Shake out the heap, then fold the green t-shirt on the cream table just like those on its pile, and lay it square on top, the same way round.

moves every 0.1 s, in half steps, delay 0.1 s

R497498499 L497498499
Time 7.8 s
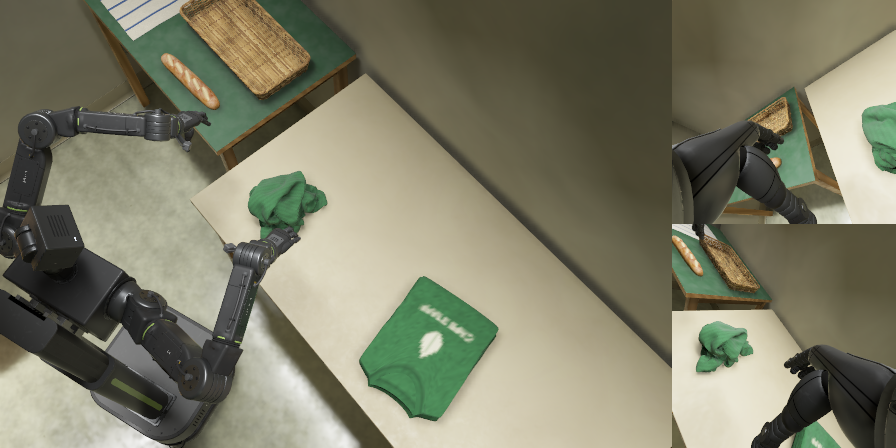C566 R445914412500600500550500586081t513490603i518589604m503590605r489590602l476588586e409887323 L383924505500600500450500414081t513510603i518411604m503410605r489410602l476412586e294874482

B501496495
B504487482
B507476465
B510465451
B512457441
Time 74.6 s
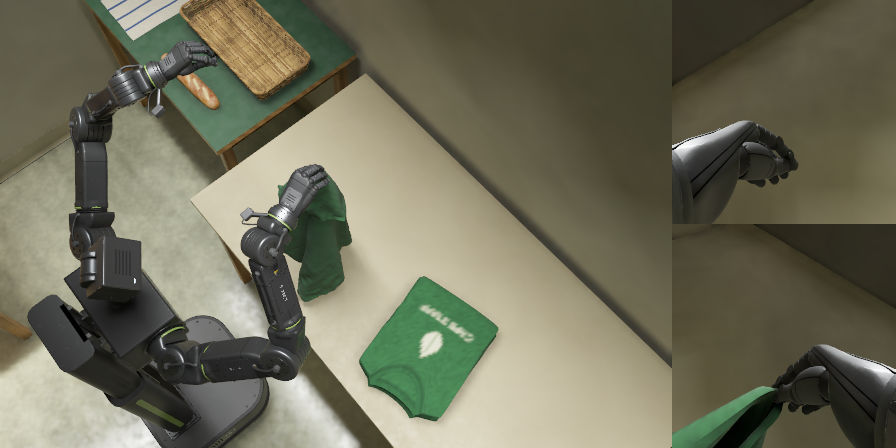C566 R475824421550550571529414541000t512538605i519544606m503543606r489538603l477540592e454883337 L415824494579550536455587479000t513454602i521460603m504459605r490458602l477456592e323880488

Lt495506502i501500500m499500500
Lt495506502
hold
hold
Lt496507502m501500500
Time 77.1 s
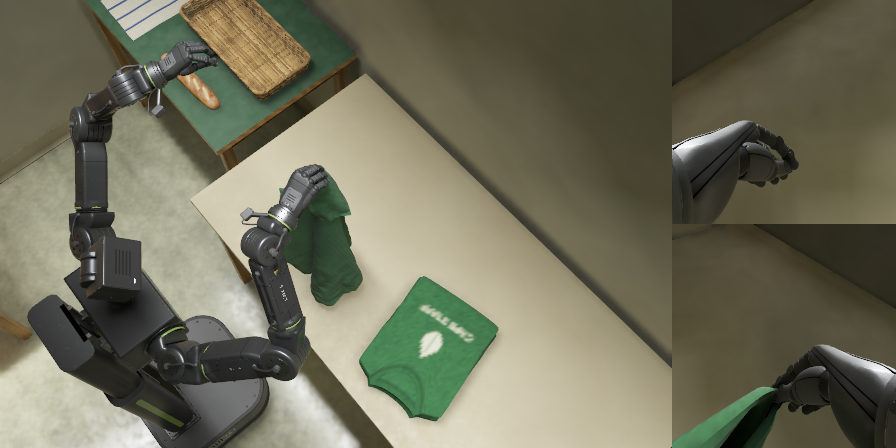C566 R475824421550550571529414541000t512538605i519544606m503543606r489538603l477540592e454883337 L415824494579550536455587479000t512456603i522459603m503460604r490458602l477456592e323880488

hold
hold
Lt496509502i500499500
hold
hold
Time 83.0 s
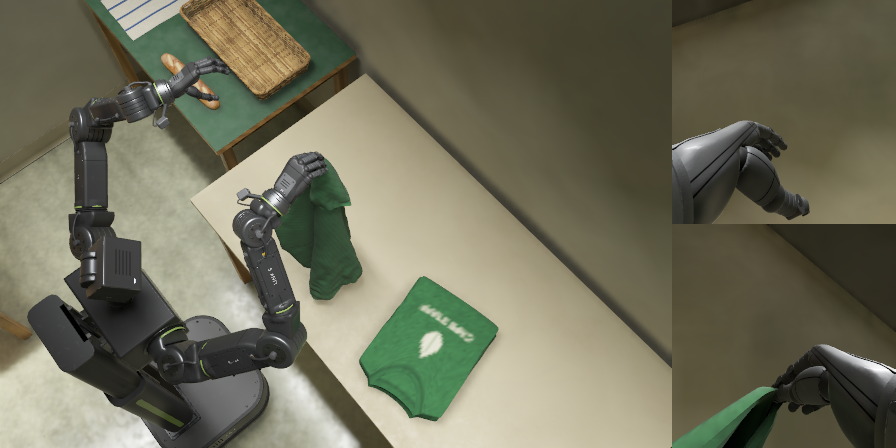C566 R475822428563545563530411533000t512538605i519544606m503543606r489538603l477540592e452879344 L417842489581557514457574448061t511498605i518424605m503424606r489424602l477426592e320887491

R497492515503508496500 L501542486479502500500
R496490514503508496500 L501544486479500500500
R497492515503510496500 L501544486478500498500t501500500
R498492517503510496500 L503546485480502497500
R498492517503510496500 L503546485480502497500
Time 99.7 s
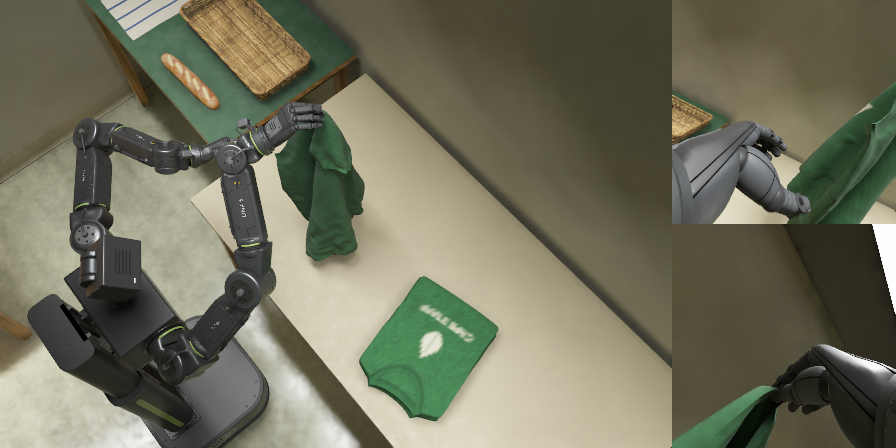C566 R476813451589530535528405512000t512539605i519545606m503543606r489538603l477540592e435869373 L423901471585534460458500409060t513497605i518424606m504424606r489424602l477425592e313915498

L527506478499490494500
L538508470499488494500e560498501
L547510465497488495500
L555512463498486497500
L556512462499488494500
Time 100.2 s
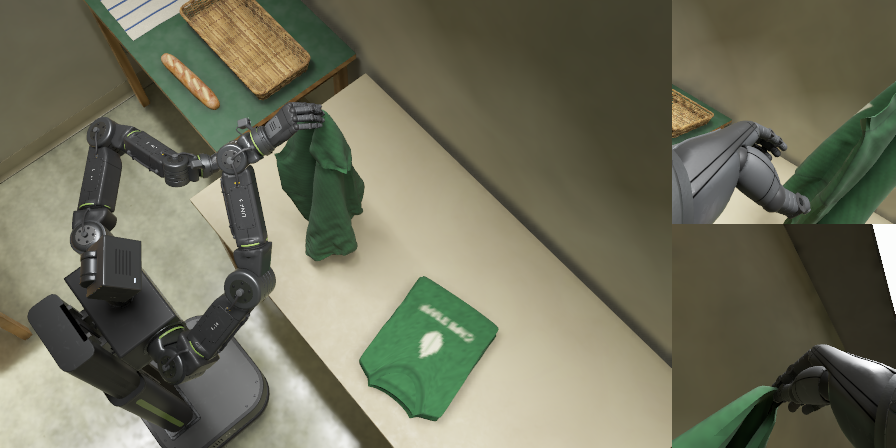C566 R476813451589530535528405512000t512539605i519545606m503543606r489538603l477540592e435870373 L431903466590530468466500406060t513497605i518424606m504424606r489424602l477425592e326915498

L556514462499488494500
L551514464499488494500
L547512469497488495500
L540510478498490497500e557502484
L536508482
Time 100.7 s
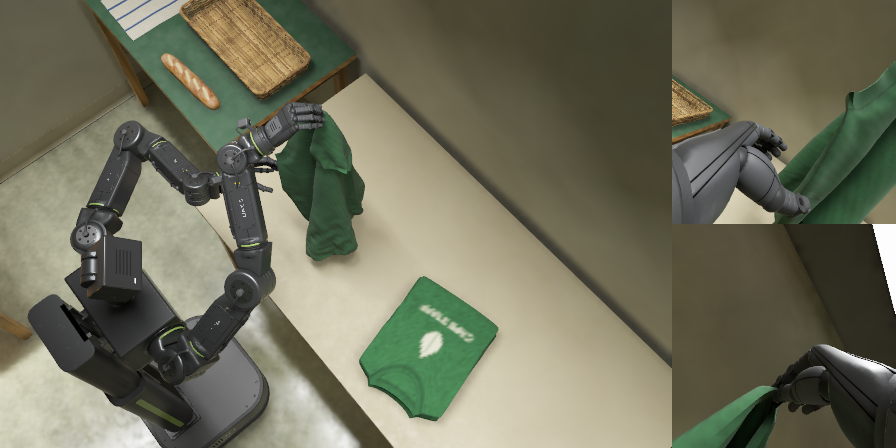C566 R476813451589531535528405512000t512539605i519545606m503543606r489538603l477540592e435870373 L443906459593526475475499403060t513497605i518424606m504424606r489424602l477425592e343917495

L533508486
L532508487
L531508490
L531508490
L527506492
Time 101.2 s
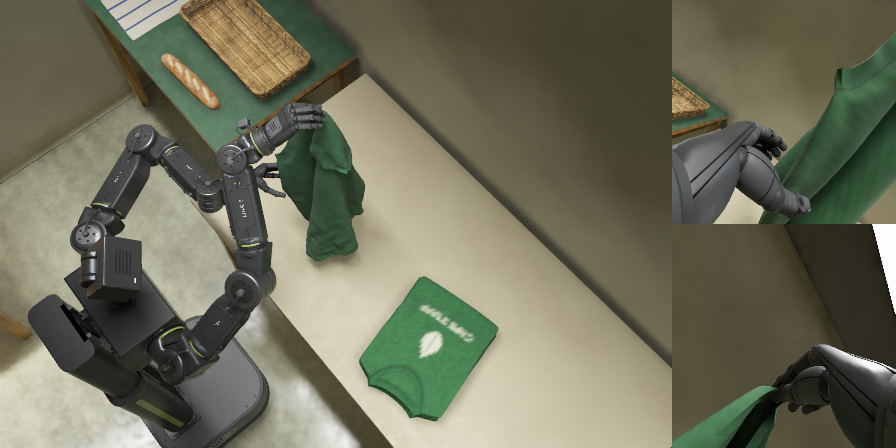C566 R476813451589531535528405512000t512539605i519545606m503543606r489538603l477540592e435870373 L451908457594526476475499403060t513497605i518424606m504424606r489424602l477425592e351917492

L521506493
L515504494
L510502497
L505500497
hold
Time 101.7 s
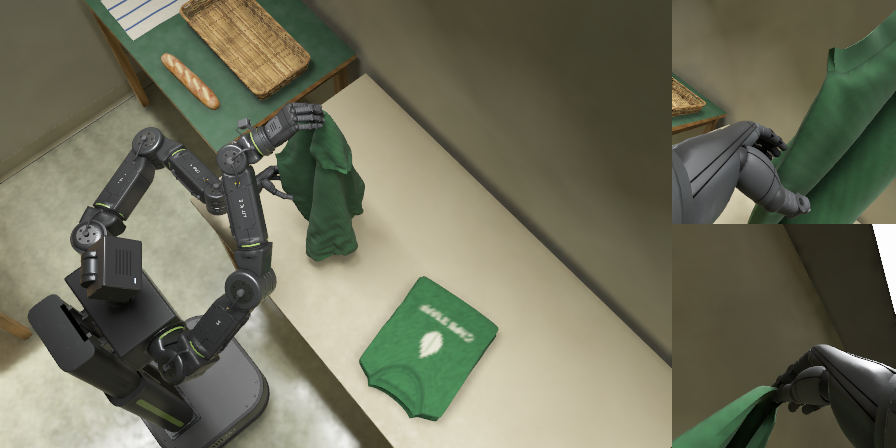C566 R476813451589530535528405512000t512539605i519545606m503543606r489538603l477540592e435869373 L455909456594526476475499403060t513497605i518424606m504424606r489424602l477425592e354918491

hold
Lt500498500i500502500m500502500r500503500l499502500
Lt500496500i500504500m500505500r500505500l499504500
Lr500506500l500503500
Lt500496500i500504500m500505500r500505500l500500499
Lt500496500i500504500m500506500r500505500l499498498
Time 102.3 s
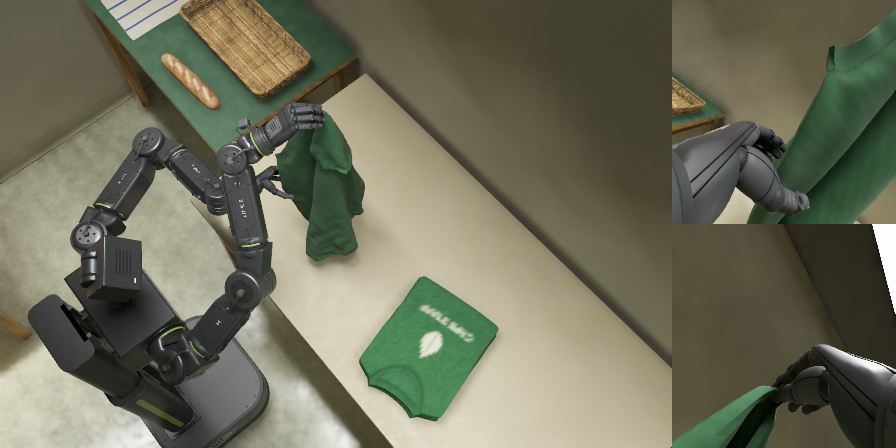C566 R476813451589530535528405512000t512539605i519545606m503543606r489538603l477540592e435870373 L455909456594526476476499403053t513494605i518428606m504429606r489429602l478432593e354918491

Lt500496500i500504500r500505500l499497498
Lt500496500i500505500m500506500r500505500l499493498
Lt500496500i500505500m500506500r500505500
Lt500496500i500505500m500506500r500505500
Lt500496500i500506500m500506500r500505500
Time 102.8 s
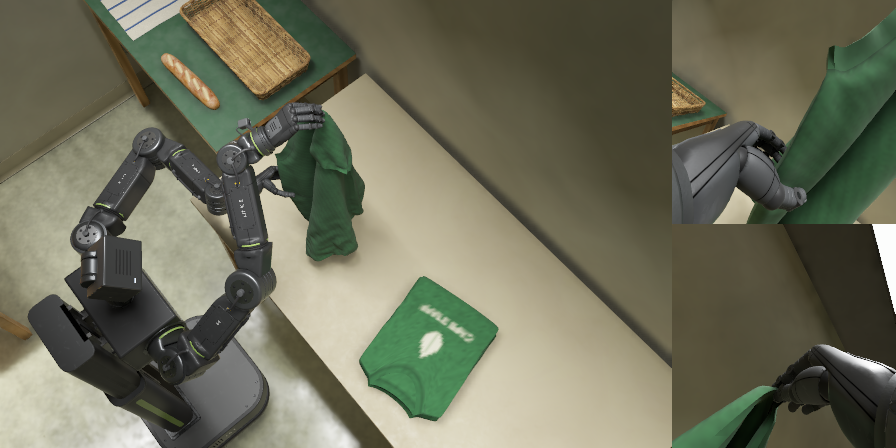C566 R476813451589530535528405512000t512539605i519545606m503543606r489538603l477540592e435870373 L455909456594526476476499403039t513488605i517435606m504438606r489436602l476424591e354918491

Lt500496500i500506500m500506500r500505500
Lt500495500i500506500m500506500r500505500
Lt500495500i500506500m500506500r500505500
Lt500495500i500506500m500506500r500505500
Lt500495500i500506500m500507500r500505500
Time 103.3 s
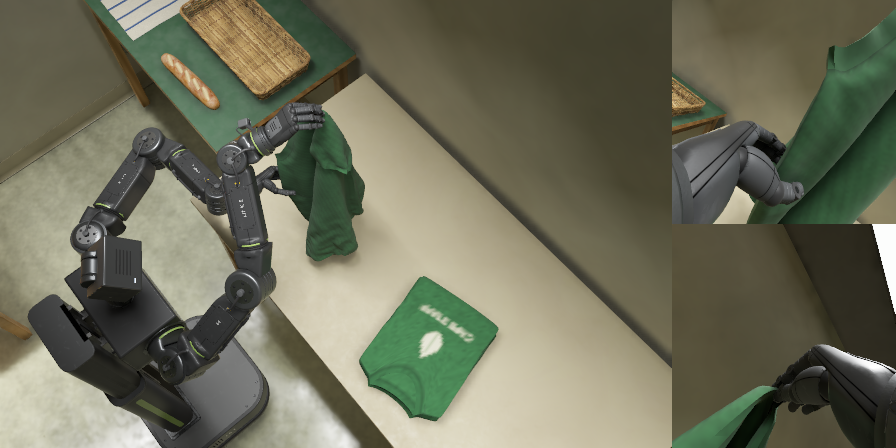C566 R476813451589530535528405512000t512539605i519545606m503543606r489538603l477540592e435870373 L455909456594526476476499403023t513481605i517444606m504447606r489444602l477424591e354918491

Lt500495500i500506500m500507499r500505500
Lt500495500i500506500m500507499r500505500
Lt500495500i500506500m500506500r500505500
Lt500495500i500507500m500505500r500505500
Lt499495500i500507500m500505500r500505500
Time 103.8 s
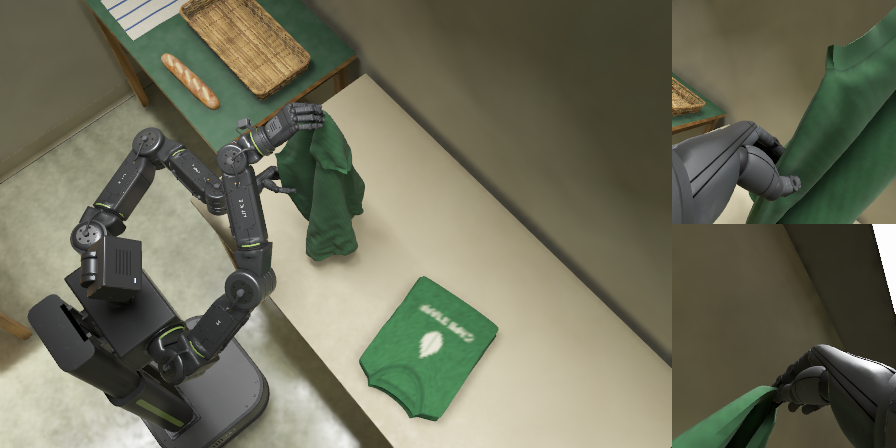C566 R476813451589530535528405512000t512539605i519545606m503543606r489538603l477540592e435870373 L455909456594526476476499403007t513474605i517453606m504457606r489452602l476424591e354918491

Lt499494499i500507498m500505499r500505500
Lt500494499i500506498r500505500
Lt500494499m500503499r500505500
Lt500496499i500501500m500502499r500505500l500501500
Lt501489497i499504499m500505498
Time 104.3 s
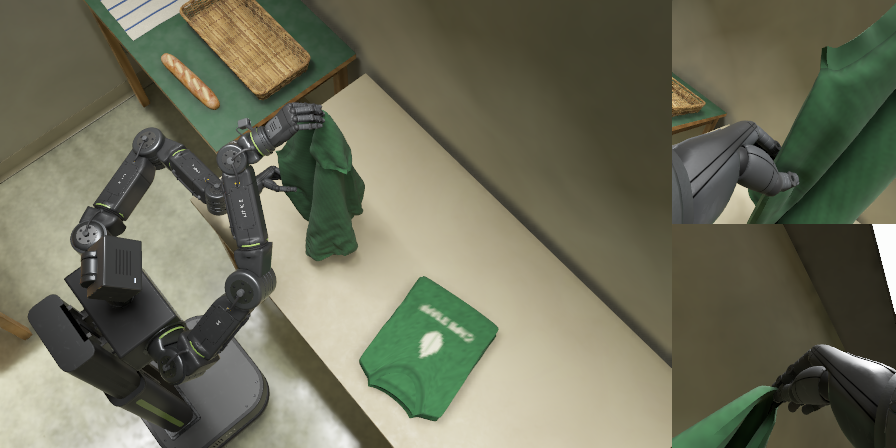C566 R476813451589530535528405512000t512539605i519545606m503543606r489538603l477540592e435870373 L455909456594526476476499403000t513471605i518459605m503459606r489460602l476424591e354918491

Lt501484494i499507497m501506497l500502501
Lt502482493i499509496m501507496
hold
Lt501484494l501500500
Lm501506497
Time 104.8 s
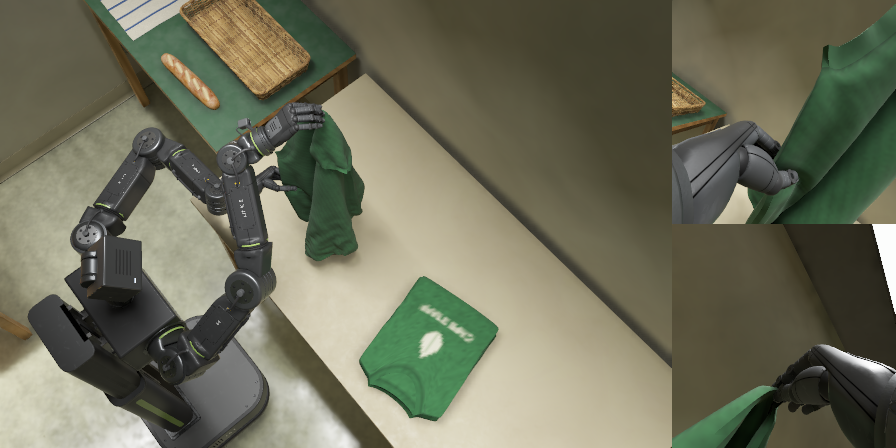C566 R476813451589530535528405512000t512539605i519545606m503543606r489538603l477540592e435870373 L455909456594526476476499403000t514469604i518458605m503461606r489462602l476426592e354918491

hold
Ll500499500
hold
hold
hold
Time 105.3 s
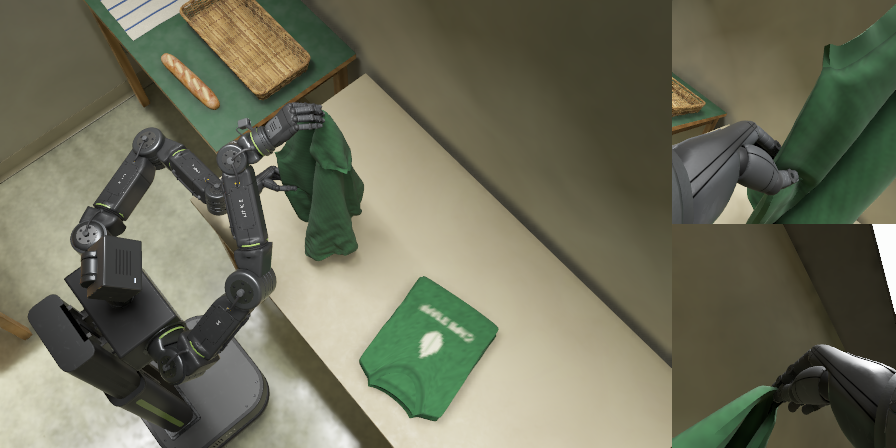C566 R476813451589530535528405512000t512539605i519545606m503543606r489538603l477540592e435870373 L455909456594526476476499403000t514469604i518458605m504460606r489462602l477425592e354918491

hold
L497498499
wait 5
R498498497501496502500t507539475i495474486m502486492 L496496500507500501500t501482493i498510496
R499498494499494503500t506535480i496477488m501488493 L494494501514500504500m500507496
R500498491499492503500t505531484i496479490m502489494 L491490505518502504500e490480503
R500498488498492501500t504529486i496480491m502490495 L489486509519502505500i500511495
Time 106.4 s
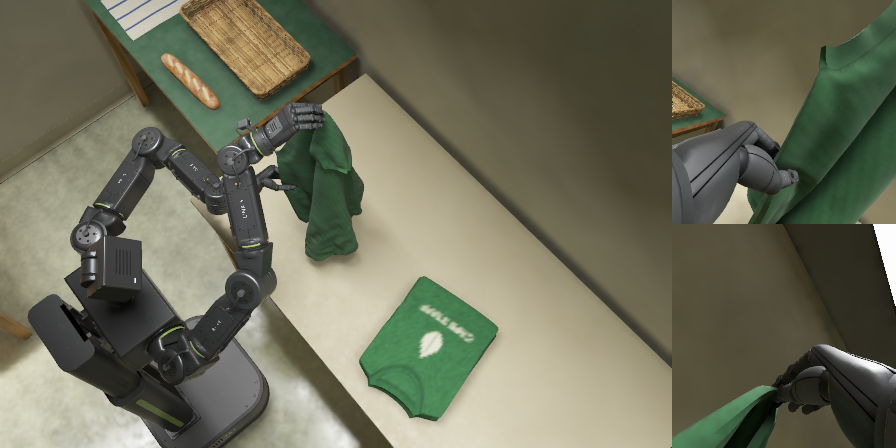C566 R476813451587532537529405512000t512538605i519545606m503543606r489538603l477540592e436870372 L454909457593528477475504403000t514468604i516458606m505460606r489462602l477425592e353917491

R502500487498492501500t504527488i496481492 L484480513521500504500
R502500487499492503500t504525488i497482492 L481476515519500505500
R504500486499492503500t502525489i496483493m498490495 L478472519518500504500
R503500485499490503500t501525489 L476468523518502504500
R504500482499490503500t502525490i497483493 L473464526518502504500
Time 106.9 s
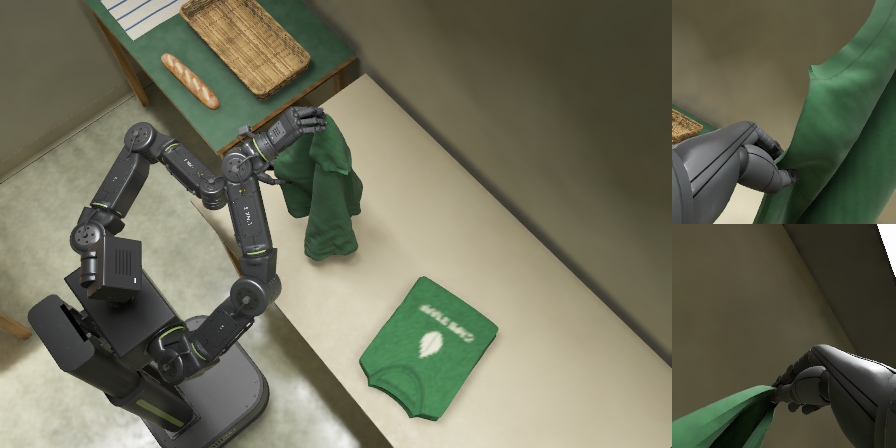C566 R477813449584533542530406515000t513536606i519545606m506543607r489538603l477540592e439871369 L451904461592534481474517405000t514468604i517457605m505460606r489462602l477425592e348912493

R504502479499492503500m499491495e514502476 L473462529519500505500
R504502479497492504500t502525490 L471460530519500505500
R506502478497492504500 L471458530520500503500e461474508
R506500478498492501500i495486494 L469456531520500503500
R506502478499492503500 L467454532518500504500
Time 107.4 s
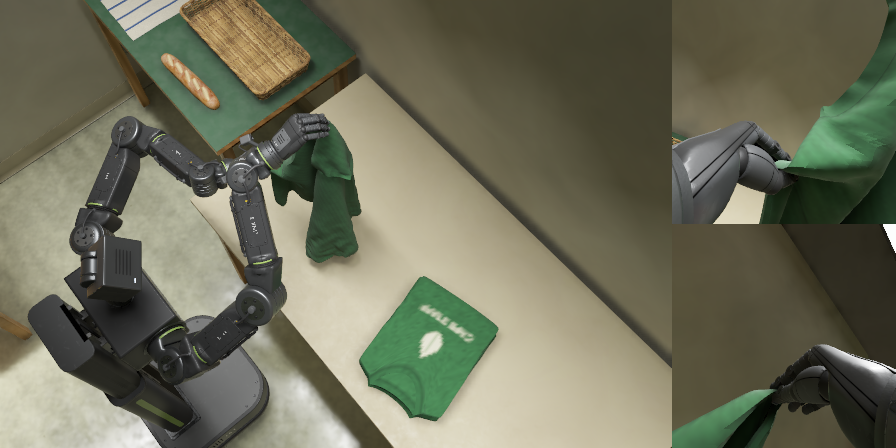C566 R479814445581536547531407519000t512536605i521543606m502542607r489538603l477540592e442871363 L445896468591540486473530408000t514468604i517457605m505460606r489462602l477425592e339906495

R506502478499492503500t503524490 L467452532519500505500
R506502478499490503500 L468452534519500505500
R506502478499490503500 L468452534519500505500
R506504478499490503500 L469452531518502504500
R506504478498492501500 L471452530518502504500
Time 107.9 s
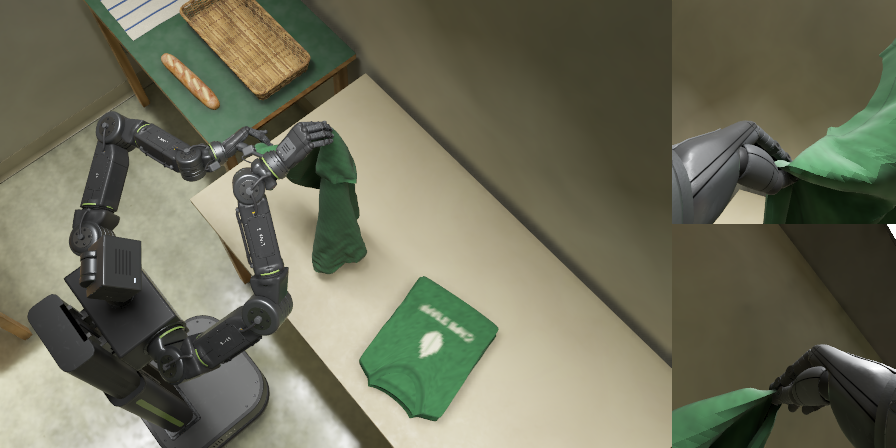C566 R480815441577538552531407521000t512536606i522542605m502542607r489538603l477540592e446873358 L438886476589545492472542414000t514468604i517457605m505460606r489462602l477425592e331902496

R504502479498492501500 L472452527520500503500e467478498
R504502479499492503500 L473452526521500504500
R503502480499492503500 L474452524521500504500
R502502483499492503500 L478454522519500505500
R503504485497492504500 L480456518518500504500
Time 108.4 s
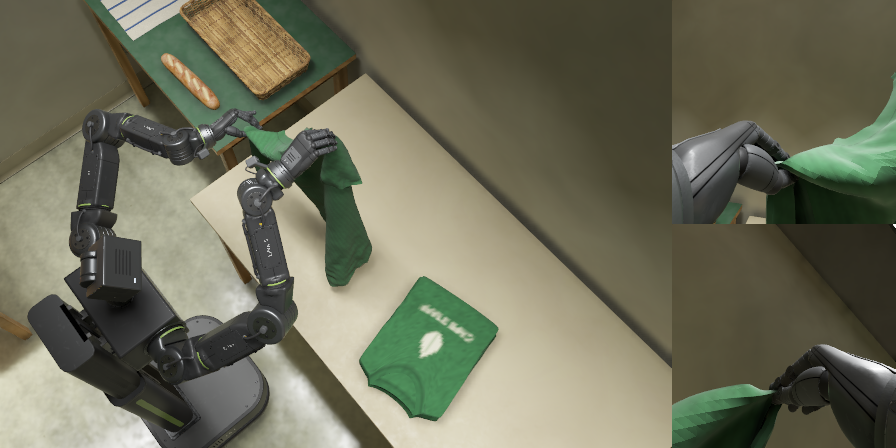C566 R481816437573539556531408524000t512536606i522542605m502542607r489538603l477540592e448875354 L433876482588548498469553421000t514468604i517457605m505460606r489462602l477425592e324898495

R503504485497492504500 L482456517518500504500
R501506486498492501500 L483456514518500504500
R500506484498492501500 L484454513520500503500
R498506485498492501500 L486452512520502503500
R499506482499492503500 L484448513521502504500
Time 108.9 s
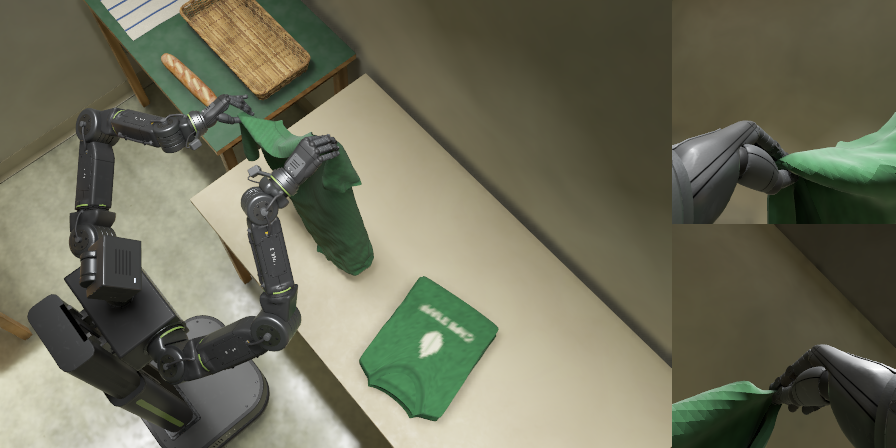C566 R482818435568541560531409528000t512536606i522542605m502542607r489538603l477540592e450877351 L429867487586551505467563430000t514468604i517457605m505460606r489462602l477425592e322895495

R497508483499494503500 L484446513519500505500
R497508483497494502500 L484444513518500504500e497474490
R497510483497494502500 L486444512518500504500
R497510483497492502500 L486442512520500503500
R498512485499492503500 L486442512520500503500
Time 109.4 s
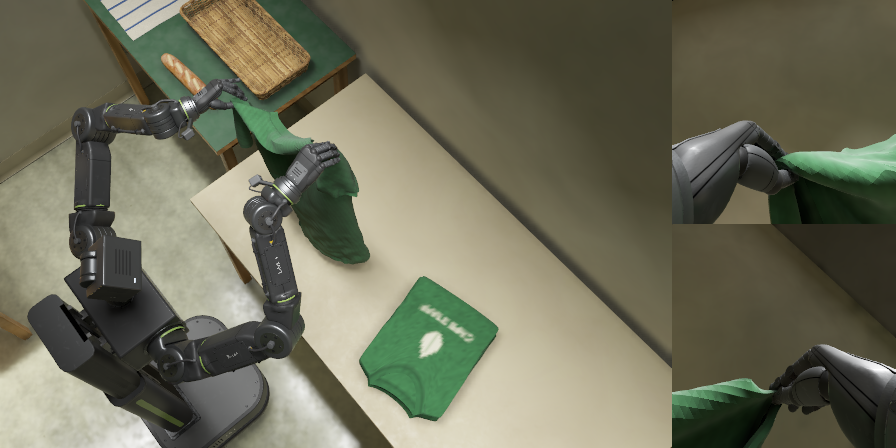C566 R482820432565544563531410531000t512536606i522542605m502542607r489538603l477540592e452879347 L426855490584553512464571440000t514468604i517458605m505460606r489462602l477425592e321889493

R498510485499492503500 L486444512518500504500
R498510485498492501500 L486444512518500504500
R496510484497492502500 L488444511519500505500
R496510484497494502500 L487446510521500504500
R497510486497494502500 L489448509520500503500
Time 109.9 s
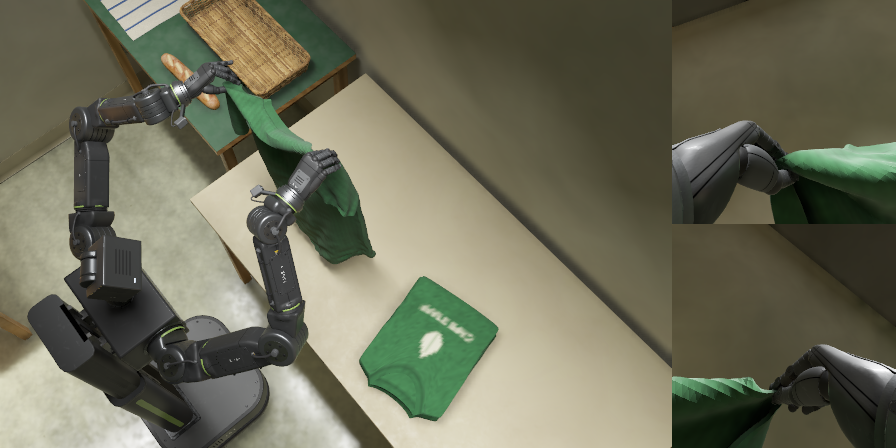C566 R482823429560546566530411534000t512536606i522542605m502542607r489538603l477540592e453881343 L424843494582553520461578451000t514468604i517458605m505460606r489462602l477425592e322885490

R497510486499492503500 L489450509520500503500e504476486
R498510488499492503500 L491454509518500504500
R498508488499492503500 L491456508518500504500
R496506489498494501500 L491462505520502503500
R497506490498494501500 L493466504520502503500
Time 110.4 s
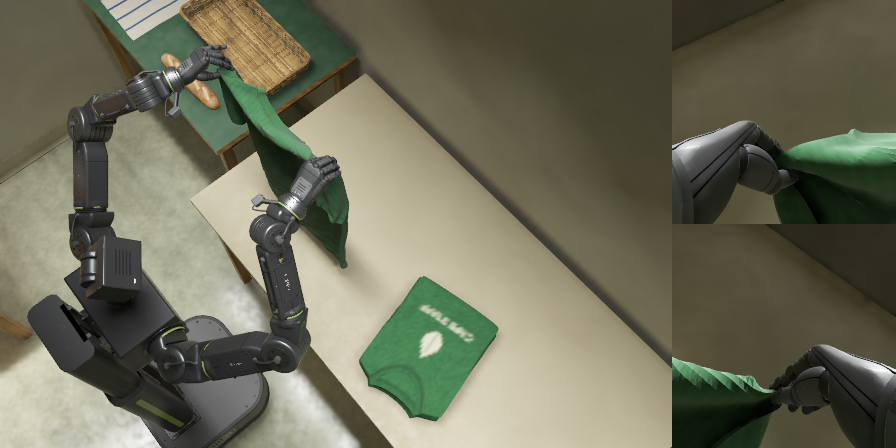C566 R481825427556548568530412537000t512536606i522542605m502542607r489538603l477540592e455884340 L422832497581553527459583462000t514468604i517458605m505460606r489462602l477425592e323880488

R496506493497492502500 L493472504520500503500
R496504493497492502500 L493476504518500504500
R499502494497492502500 L496482500519500505500
R499500494498494501500 L497488499518500504500
L496492497513500502500
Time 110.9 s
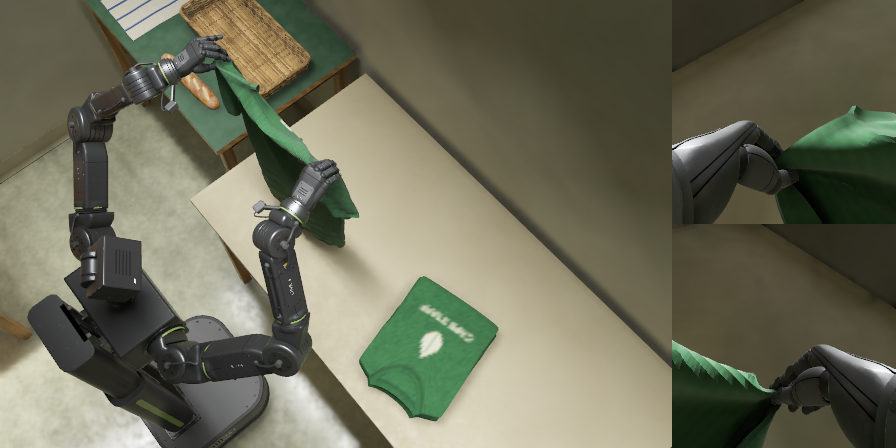C566 R481827425551550570529413541000t512536606i522542605m502542607r489538603l477540592e455884339 L421827498579551534455586475000t514468604i517458605m505460606r489462602l477425592e324878487

hold
hold
hold
hold
hold
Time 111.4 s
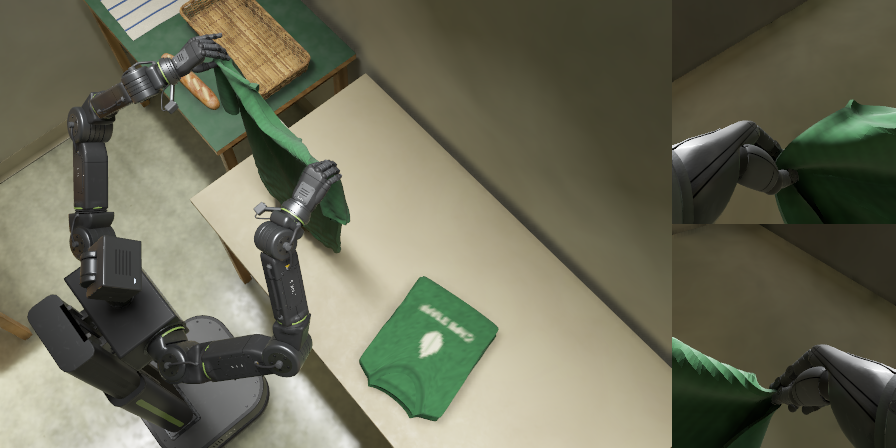C566 R481827425550550570529413541000t512536606i522542605m502542607r489538603l477540592e455885339 L421827498579550536455587479000t514468604i517458605m505460606r489462602l477425592e324878487

hold
R496498500
Re498496497
hold
hold
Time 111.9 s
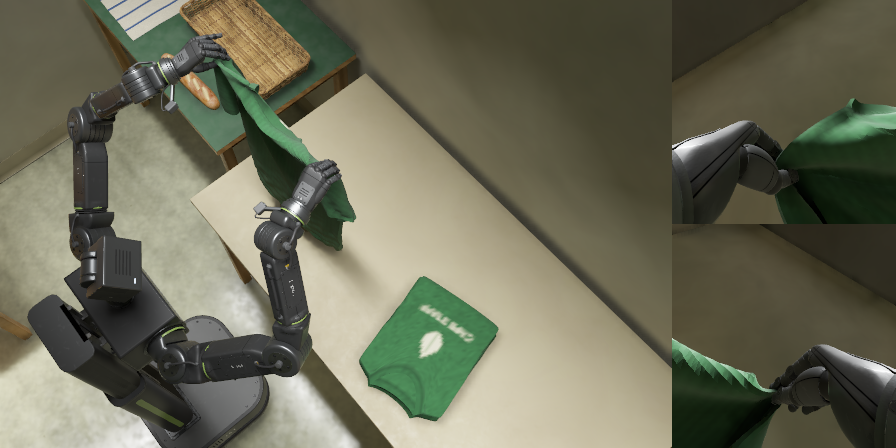C566 R481827426551550570529413541000t512536606i522542605m502542607r489538603l477540592e455884339 L421827498579550536455587479000t514468604i517458605m505460606r489462602l477425592e324878487

hold
hold
hold
hold
hold
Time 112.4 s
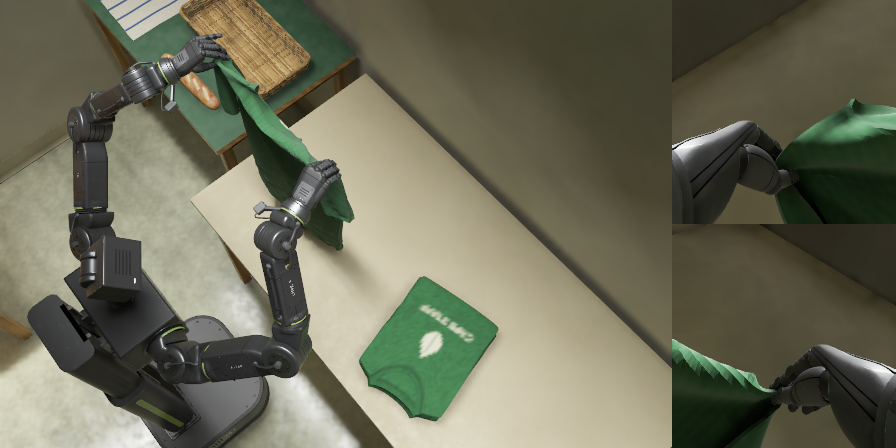C566 R481827426550550570529413541000t512536606i522542605m502542607r489538603l477540592e455884338 L421827498579550536455587479000t514468604i517458605m505460606r489462602l477425592e324878487

hold
hold
hold
hold
hold
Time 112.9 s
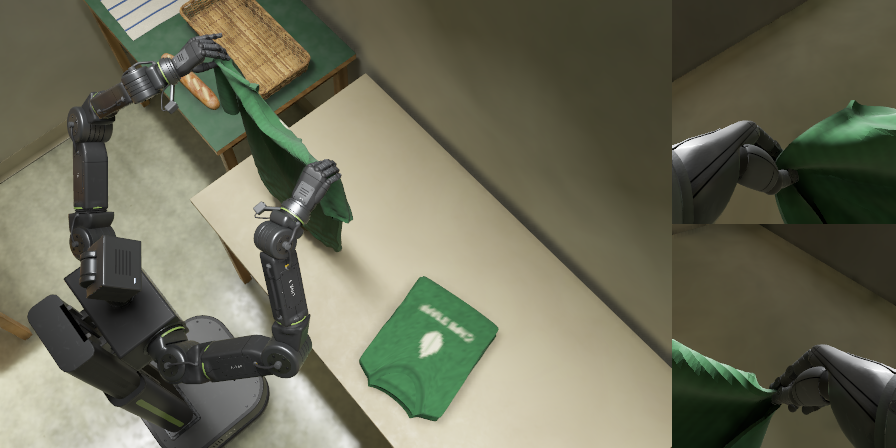C566 R481827426550550570529413541000t512536606i522542605m502542607r489538603l477540592e455884338 L421827498579550536455587479000t514468604i517458605m505460606r489462602l477425592e324878487

hold
hold
hold
hold
R495490496 L495490496
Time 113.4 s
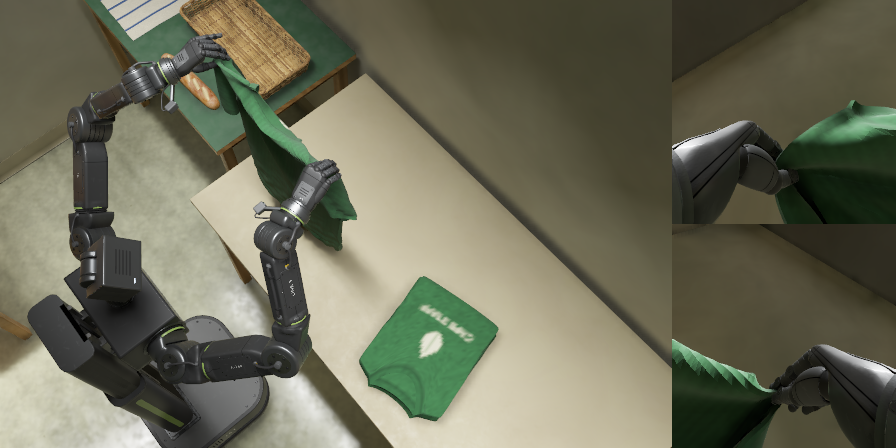C566 R481827426550550570529413541000t512536606i522542605m502542607r489538603l477540592e455884338 L421827498579550536455587479000t514468604i517458605m505460606r489462602l477425592e324878487

R486442487 L487442489
R482410485 L482410485
R507500505 L508498507e510498497
R533602527 L533602527e486552536
R518546515 L516546516e491524517
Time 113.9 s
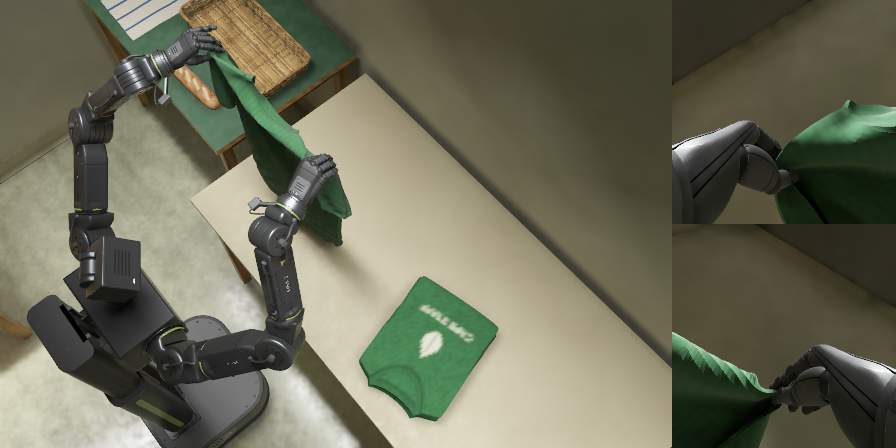C566 R481825425551550570529413541000t512536606i522542605m502542607r489538603l477540592e454883340 L422825498579550536455587479000t514468604i517458605m505460606r489462602l477425592e325877486

R484432488 L483432486e516462471
R484464488m502492496 L483464486e505482488
R505568504 L504568503e488540527
R503532501 L503532501e496518514
R484430488 L486430487e519458469
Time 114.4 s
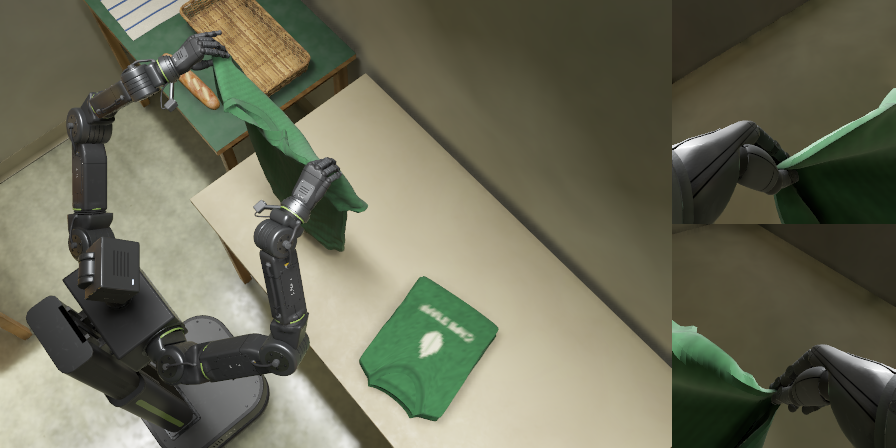C566 R483828427551550570528413541000t512536606i522542605m503542607r489538603l477540592e455885340 L423828499579550536455587479000t514468604i517458605m505460606r489462602l477425592e324879487

R489464492 L491462491e506478485
R506572506 L507572505e483540528
R508586507 L508586507
R497520499 L498522497
R484474488 L486472487
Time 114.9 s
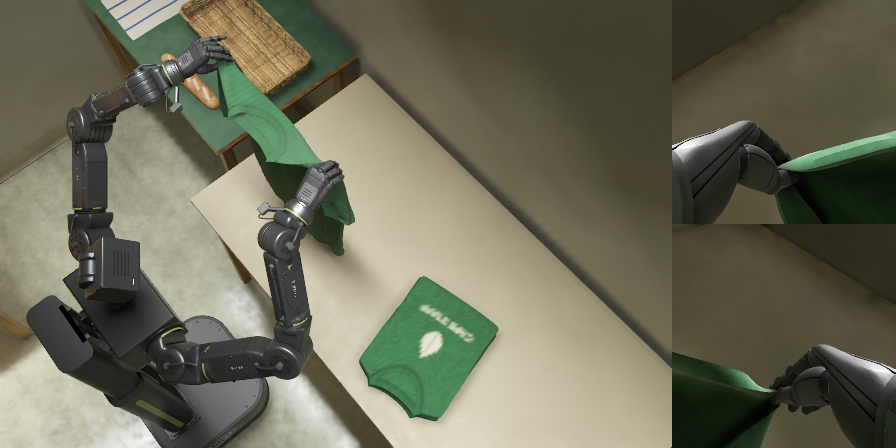C566 R483830427551550570529413541000t512536606i522542605m503542607r489538603l477540592e456886338 L423830500579550536455587478000t514468604i517458605m505460606r489462602l477425592e323880487

R480472484
hold
L495496496
L502500499501500502500
hold
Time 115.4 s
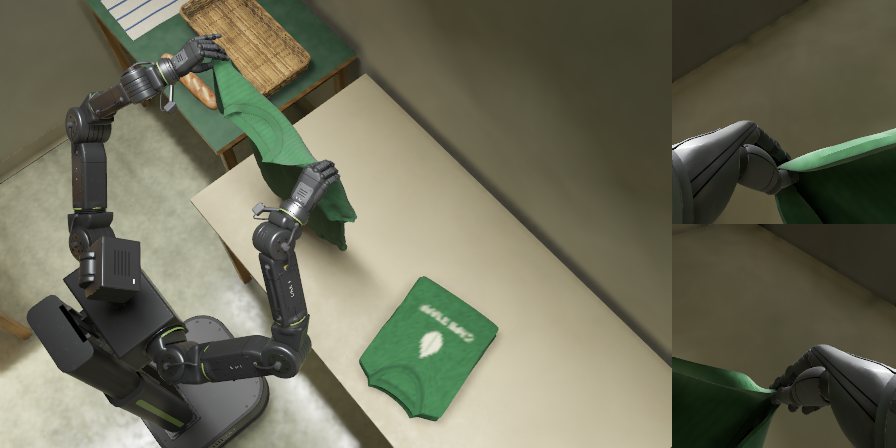C566 R481827425551550570529413541000t512536606i522542605m503542607r489538603l477540592e455884339 L421827498579550536455587479000t514468604i517458605m505460606r489462602l477425592e323878486

hold
hold
hold
R495496496 L495498498
L495498498
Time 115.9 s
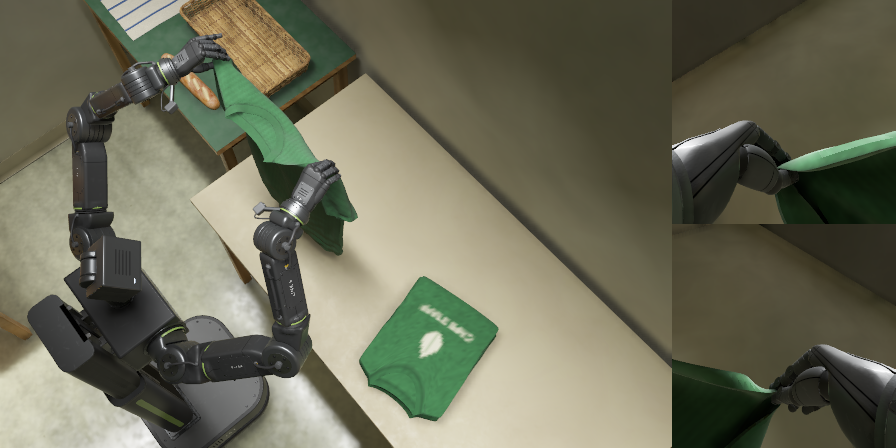C566 R481827425551550570529413541000t512536606i522542605m503542607r489538603l477540592e455884339 L421827498579550536454586479000t514468604i517458605m505460606r489462602l477425592e323878486

hold
hold
hold
hold
hold
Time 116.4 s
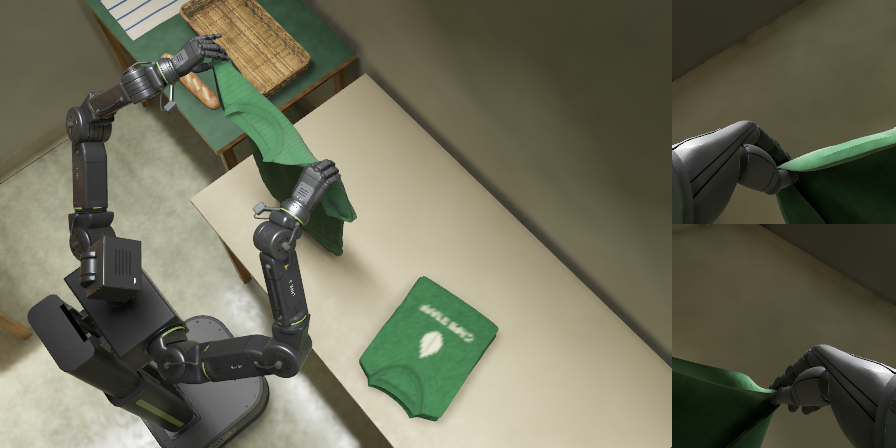C566 R481826425550550570529413541000t512536606i522542605m503542607r489538603l477540592e455884339 L421826498579550536454586479000t514468604i517458605m505460606r489462602l477425592e323878486

hold
hold
hold
hold
hold
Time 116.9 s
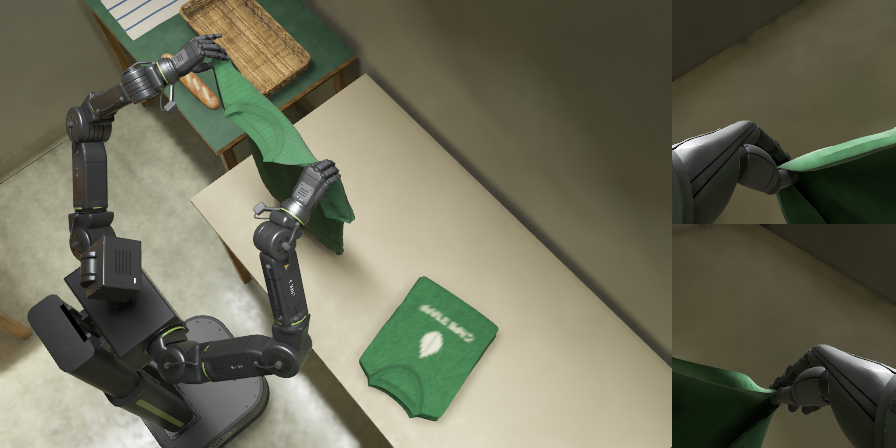C566 R481827425550550570529413541000t512536606i522542605m503542607r489538603l477540592e455884339 L421827498579550536454586479000t514468604i517458605m505460606r489462602l477425592e323878486

hold
hold
hold
hold
hold
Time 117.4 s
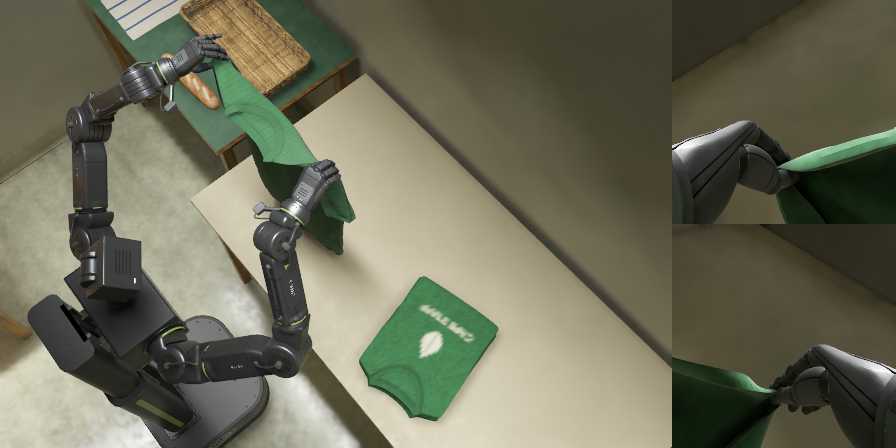C566 R481827425550550570529413541000t512536606i522542605m503542607r489538603l477540592e455884339 L421827498579550536454586479000t514468604i517458605m505460606r489462602l477425592e323878486

hold
hold
R500498491 L498498488500502500500
R504498482 L498498476498504501500
R506498474 L499496466
R508498470500498500500 L499496462496504500500
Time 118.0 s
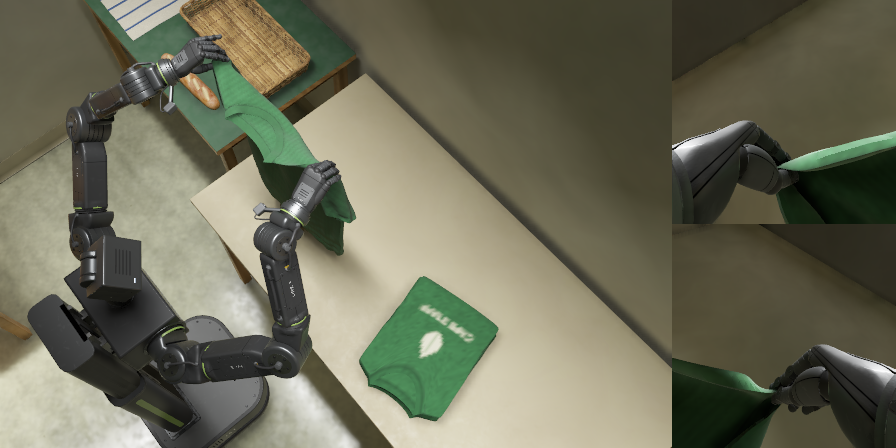C566 R481826424550550570529413541000t512536606i522542605m503542607r489538603l477540592e455885337 L421827496579551535454586479000t514468604i517458605m505460606r489462602l477425592e323877486

R510496469 L500496459
R512496468 L499498457496504500500
R513498465502500499500 L499498457498504501500
R512498464e501508474 L500498454497504502500
R513498461e499506473 L499496450497504502500
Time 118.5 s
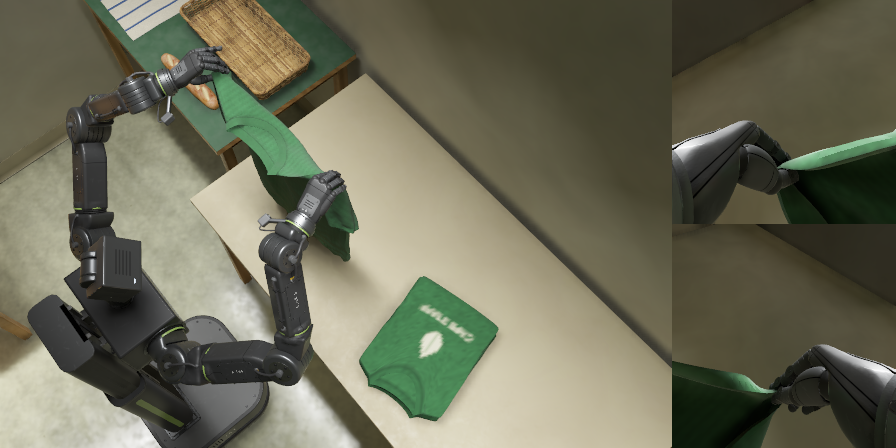C566 R484826417550550571528413541000t512536606i522542605m503542607r489538603l477540592e456887333 L421826487580552532453585478000t514468604i517458605m505460606r489462602l477425592e324876485

R514496460 L499496445497504502500e502484487
R515496457 L498496444498506501500
R515496457500498500500 L498496444498506501500
R515498457 L500498443497504502500
R517498456 L501498440497504502500
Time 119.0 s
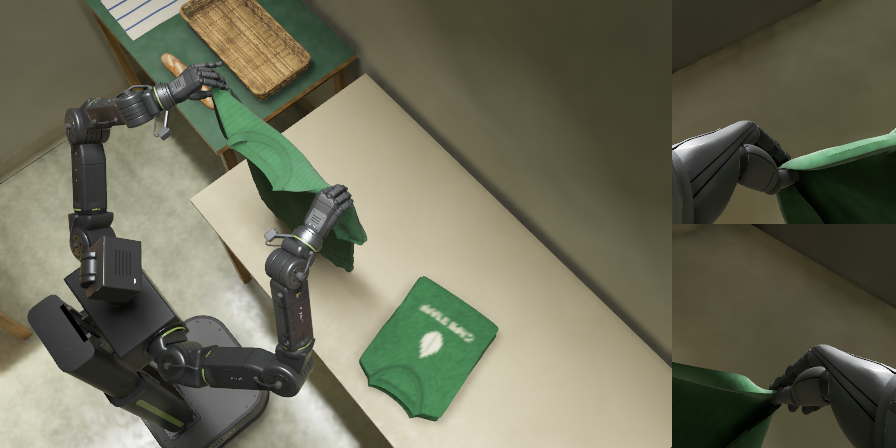C566 R488826408550549571528413541000t512536606i522542605m503542607r489538603l477540592e456888327 L422826475580553528451584478000t514468604i517458605m505460606r489462602l477425592e325872482

R518498454 L500498438
R518496454 L499496436497504499500
R516496454502500499500 L498496435496504500500
R516496454 L500496434497506502500
R515496453 L500496434e511478478
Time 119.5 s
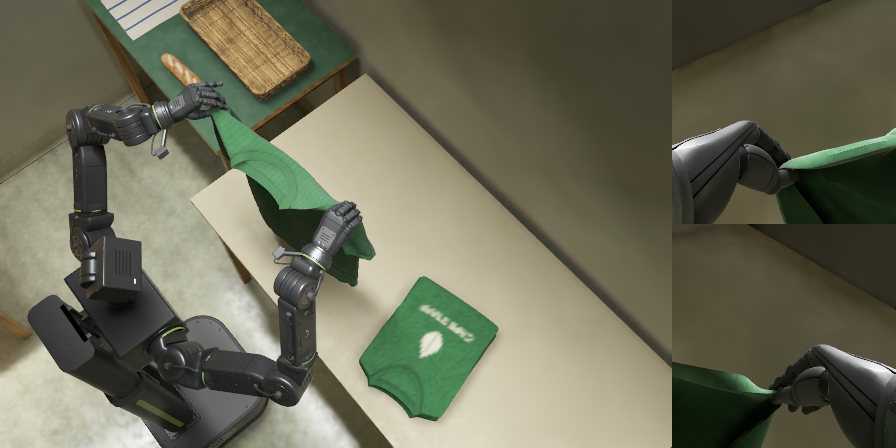C566 R493826398550549572528413540000t512536606i522542605m503542607r489538603l477540592e455890323 L423825461580555524450583477000t514468604i517458605m505460606r489462602l477425592e328868479

R517496452 L500498434498504501500e511478475
R517496452 L500498434497504502500e511478475
R517498452 L499496432496504500500
R517496452 L501496433496506500500
R518498454 L501496433
